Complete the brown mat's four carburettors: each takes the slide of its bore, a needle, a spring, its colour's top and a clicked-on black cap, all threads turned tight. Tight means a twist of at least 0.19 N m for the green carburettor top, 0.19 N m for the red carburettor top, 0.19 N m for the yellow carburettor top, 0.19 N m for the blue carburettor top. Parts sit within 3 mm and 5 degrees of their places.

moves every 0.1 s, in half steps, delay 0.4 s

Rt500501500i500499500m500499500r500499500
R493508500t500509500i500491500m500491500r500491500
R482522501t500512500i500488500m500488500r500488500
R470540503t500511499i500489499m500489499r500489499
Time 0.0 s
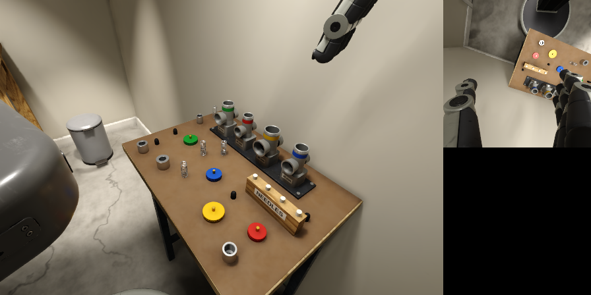C538 R551513304500600500419500558152t500408676i530590678m500590678r470590678e463410273

R463558502502500501500t500508499i500490499m500490499r500490499
R459572501t500507500i500489500m500489500r500489500
R456582502502500501500t500507500i500488500m500488500r500488500
R453586502t500507500i500488500m500488500r500488500
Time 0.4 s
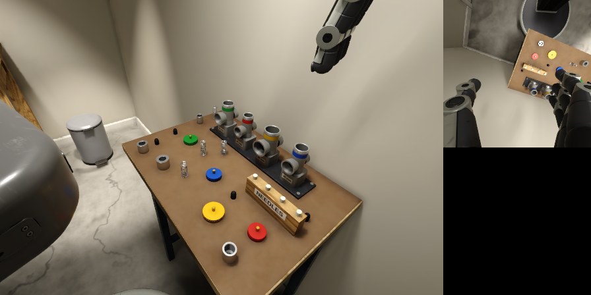C538 R548516304500600500419500558139t500417677i530580679m500580679r470580679e462409273

R453588502502500501500t500507500i500488500m500488500r500488500
R453588502502500504500t500508499i500488500m500488500r500488500
R453588502t500508499i500488500m500488500r500488500
R453590502502500501500t500509499i500488500m500488500r500488500
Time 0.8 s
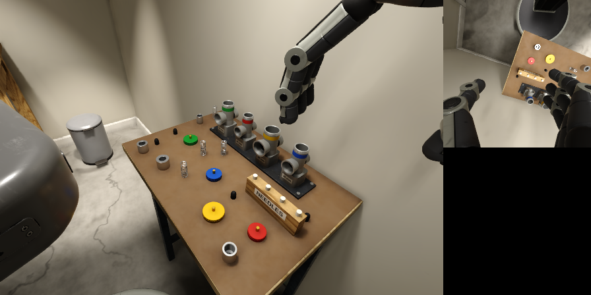C538 R539533304499600501419499559118t500425676i530567678m500567678r470567678e462409274

R453588502502500501500t500510500i500488500m500488500r500488500
R455588503502500501500t500511500i500488500m500488500r500488500e556526490
R456588502502500501500t500511500i500488500m500488500r500488500e561530496
R455588503502500501500t500511500i500488500m500488500r500488500
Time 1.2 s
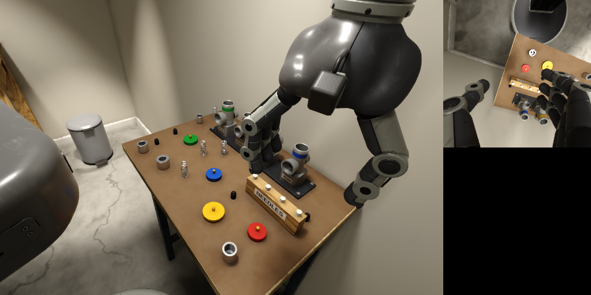C538 R529552305497600502419496558095t500434676i530553678m500553678r470553678e469412272

R455586503502500501500t500512500i500495500m500495500r500495500
R458580503t500512500i500495500m500495500r500495500
R464574501t500512500i500497500m500497500r500497500
R472564501500500500500t500512500
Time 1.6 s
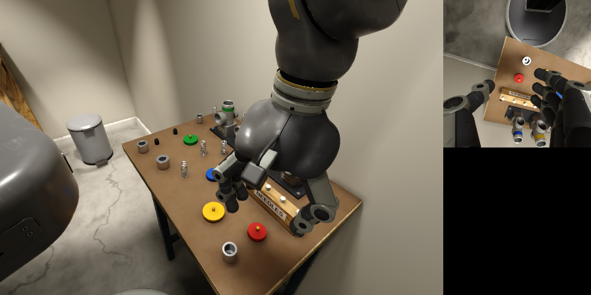C538 R519572305495600503419495559070t500445676i530539678m500539678r470539678e481417271

R479550501t500503500i500498500m500498500r500498500
R490530500500500500500t500512497i500492498m500492498r500492498
Rt500502500i500499500m500499500r500499500
R501500498t500512498i500495499m500495499r500495499
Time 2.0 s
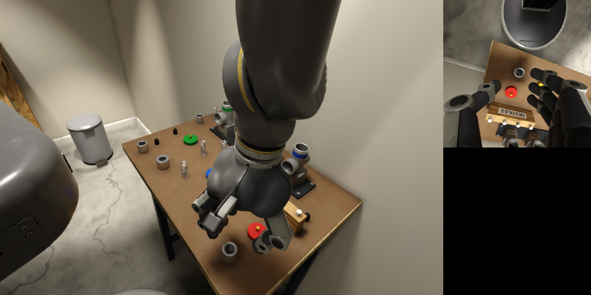C538 R510590305494600504419493559051t500458676i530533678m500533678r470533678e495425278

Rt500500501i500504501m500504501r500504501
R500500500t500500501
hold
R499502502
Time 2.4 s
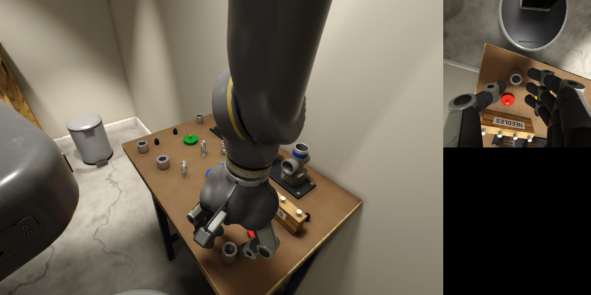C538 R508595306494600504419493559039t500466675i530528677m500528677r470528677e500430285

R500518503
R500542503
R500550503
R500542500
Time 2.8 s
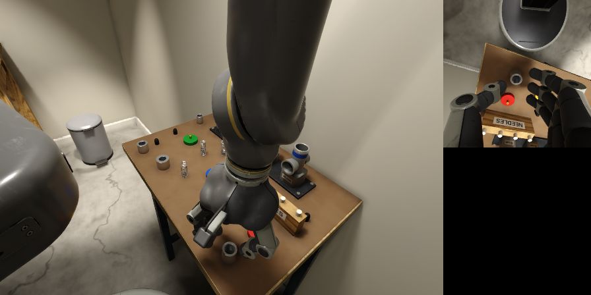C538 R508595306494600504419493559041t500467676i530531678m500531678r470531678e500430285

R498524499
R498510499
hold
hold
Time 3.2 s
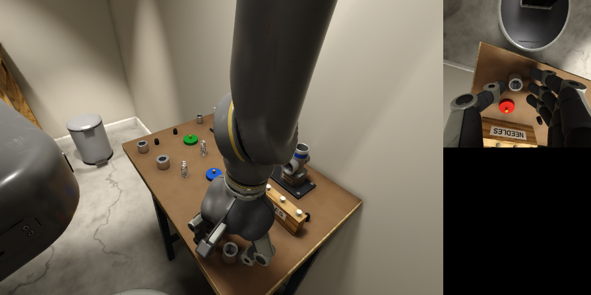C538 R508604306494600504419493559041t500467676i530532678m500532678r470532678e505436292

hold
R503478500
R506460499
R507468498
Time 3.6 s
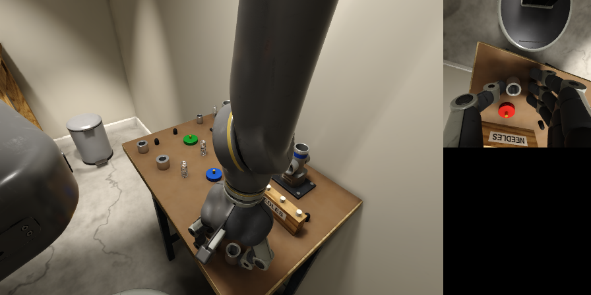C538 R508606306494600504419493559042t500466676i530532678m500532678r470532678e507439296

R507484498
R507494500
hold
hold
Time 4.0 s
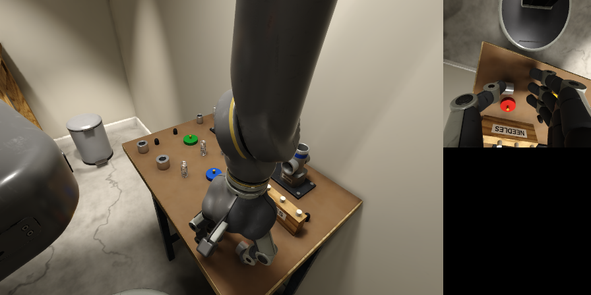C538 R509600305495600504419493559042t500466676i530532678m500532678r470532678e504434290

hold
Rt500491503i500513503m500508503r500513503
Rt500472506i500538504m500527505r500538504
Rt500453504i500575490m500544503r500575490
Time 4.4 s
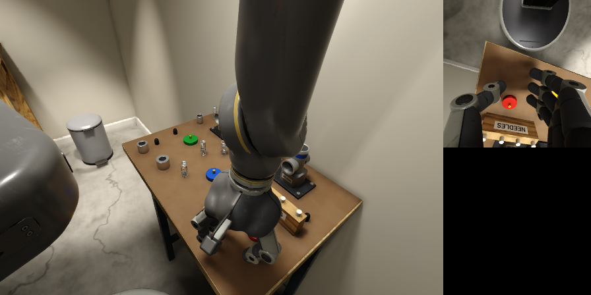C538 R510600305494600504419493559042t500466676i530532678m500532678r470532678e504433288

Rt500450498i500570484m500545498r500570484
Rt500463495i500555476m500535495r500555476
Rt500480494
Rt500491496i500513489r500514489
Ri500506495m500503499
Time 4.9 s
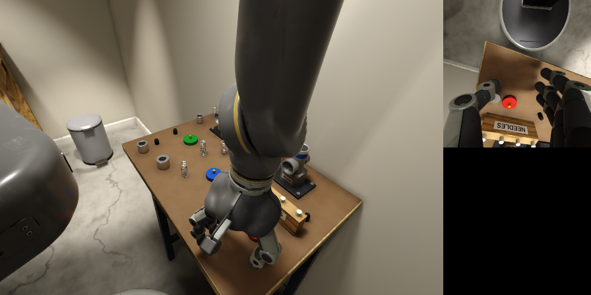C538 R510600306494600504419493559087t500445682i530568683m500555683r470568683e504434288

R500500500501498498500t500502499m500497500
R503496500505496496500t500511499m500489499
R506490499509492494500
R507488498510490493500t500510499m500490499
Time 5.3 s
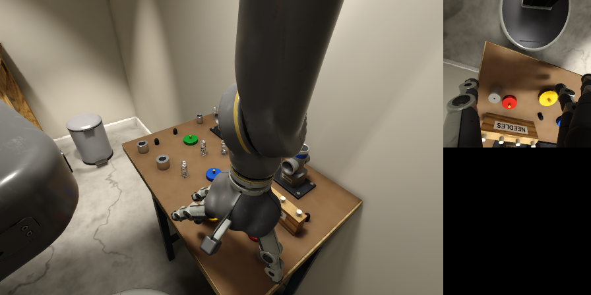C538 R510600306494600504419493559152t500410677i530621660m500589679r470622660e504434288

R507490498510490493500t500508500m500489500
R511492498514486491500t500508500m500488500
R517496498520482487500t500507500m500488500
R519498495524480488500t500506500m500488500
